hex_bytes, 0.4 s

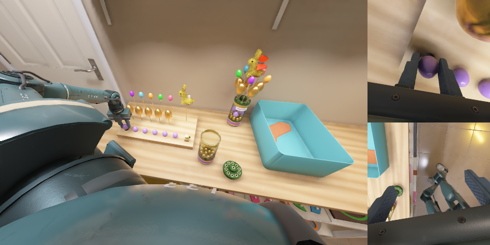R 530 120 -5, 0 100 -1, 15 -1 -99, 110. L -353 549 503, -1 100 1, 100 1 4, 30. Base. Head 37 46. Camera 604, 0 72 70, 100 0 0

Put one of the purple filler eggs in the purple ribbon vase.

8008008008008008000007239DA5837FC7E98B9C02800800800800800
